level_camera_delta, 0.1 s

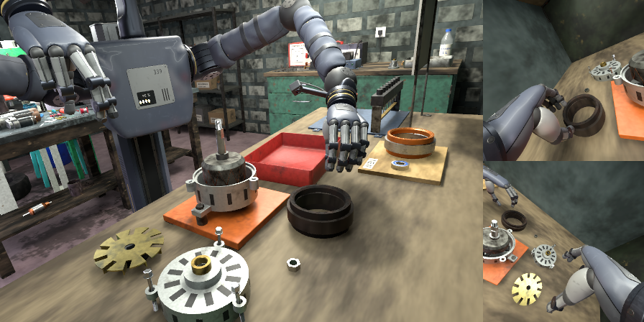R -234 72 438, 0 100 0, 80 0 -60, 94, tips 15 -8 124, 23 101 125, 6 101 125, -10 40 66, -21 39 60. L 157 247 557, -21 90 -38, 7 40 91, 43, tips 15 -18 124, 21 -76 125, 4 -77 125, -12 -77 122, -28 -79 109. Camera 345, -3 37 93, 100 9 0

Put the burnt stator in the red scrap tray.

R499500500500500500501t499499500i500500500m500500500r500500500l500500500 L499500498497516492501t500500500i500500500m500500500r500500500l500499500
